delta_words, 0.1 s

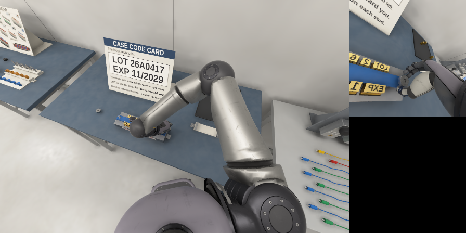R -58 582 269, -1 100 0, 77 0 63, 32, tips 12 17 104, 20 62 105, 5 62 105, -8 33 56. Base. Head -10 59. Camera 641, 0 86 52, 100 0 0

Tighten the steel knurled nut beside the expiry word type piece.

R right 0 ccw 33 open 1t500501500i500500500m500500500r500500500 B500500500
